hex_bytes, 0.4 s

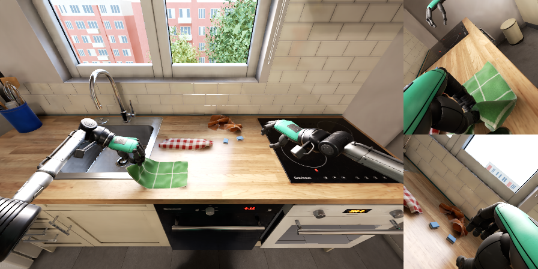R 268 400 462, -21 88 43, -37 -48 80, 42, tips 15 18 124, 21 76 125, 4 75 126, -13 76 121, -28 77 109. L -263 495 419, 25 97 -1, -97 25 1, 0, tips 12 -37 124, 18 -50 125, 5 -50 125, -13 -47 122, -27 -49 109. Base. Head 0 39. Camera 734, 0 63 77, 100 0 0

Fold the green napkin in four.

8008008008008008008EE8008008008008008008008008008008008008008008007D667B7EE6DB8087FEFFF800800800800800800800800800800800800800800800800800800800800
